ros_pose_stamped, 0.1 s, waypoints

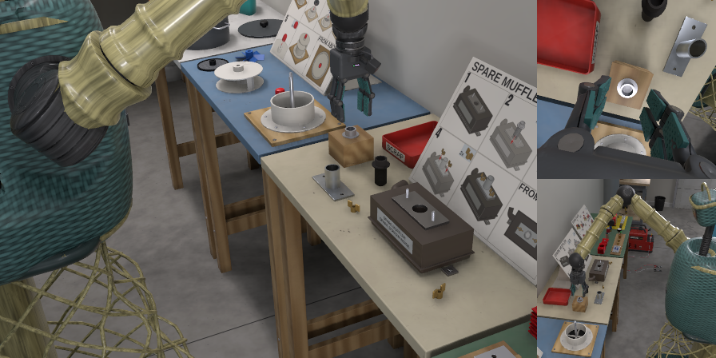R 715 -7 127, 0 0 -100, -100 0 0, 56. Base. Camera 45 -1318 812, 28 82 -50, 93 -36 -7
pose: {position: {x: 0.7151, y: -0.0066, z: 0.1273}, orientation: {x: -0.707, y: 0.708, z: -0.001, w: 0.001}}
gripper: {position: 0.0562}
base: {forward: 0.0000, left: 0.0000, turn_left: 0.000}

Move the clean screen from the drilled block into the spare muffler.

pose: {position: {x: 0.7139, y: -0.0064, z: 0.1171}, orientation: {x: -0.708, y: 0.706, z: -0.001, w: 0.003}}
gripper: {position: 0.0442}
base: {forward: -0.0006, left: 0.0000, turn_left: -0.001}
